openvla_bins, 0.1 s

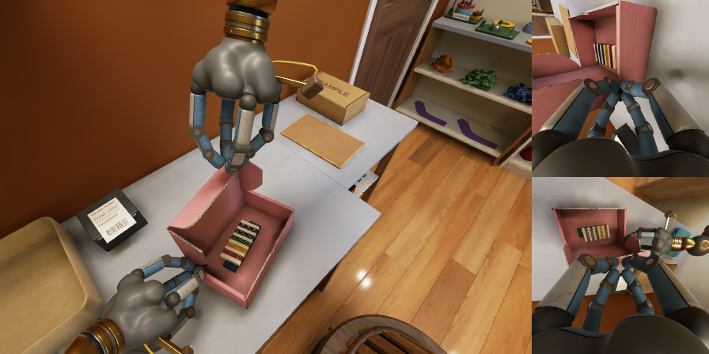R -62 -31 416, -19 87 46, -93 0 -37, 14, tips 0 -17 179, 16 0 179, 0 17 178, -17 0 179. L -160 210 522, 37 -13 92, 42 91 -4, 11, tips 0 15 179, 15 1 179, -1 -15 179, -16 0 180. Base. Camera 623, -1 -64 -77

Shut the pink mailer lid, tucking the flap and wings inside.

121 129 134 128 128 128 19 128 128 128 128 128 128 128 128 128 128 128 128 128 128 128 128 128 128 9 128 128 128 128 128 128 128 128 128 128 128 128 128 128 128
